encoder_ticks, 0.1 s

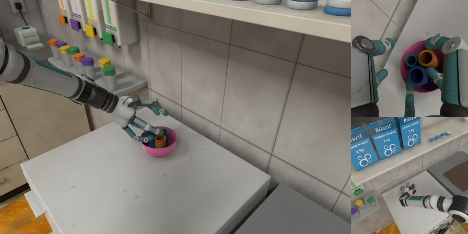R joints 3 82 46 -71 49 -66, 839 -223 951, 32 -73 -60, -21 56 -80, 78, tips 0 -55 147, 53 -17 147, 26 33 147, -25 36 147, -52 -17 147. Torso joints 849. Camera 201 -461 1437, 80 21 -56, 25 -97 -1
2085,2985,2572,1238,2603,1296,78,0,-55,147,53,-17,147,26,33,147,-25,36,147,-52,-17,147,849

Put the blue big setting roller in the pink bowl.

2085,2985,2572,1238,2603,1296,74,0,-55,146,52,-17,147,25,35,146,-23,38,146,-52,-17,146,849
